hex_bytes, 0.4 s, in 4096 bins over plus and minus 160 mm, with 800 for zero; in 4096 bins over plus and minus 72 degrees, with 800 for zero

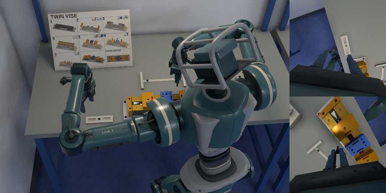R 150 1272 1221, 1 100 -1, -37 0 -93, 12. L -260 1233 1034, 0 100 1, 42 -1 91, 61. Base. Camera 1409, 0 75 66, 100 1 0

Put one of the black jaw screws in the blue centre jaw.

64CA4A83E8067F64EEFFF800800800800800800724800800800
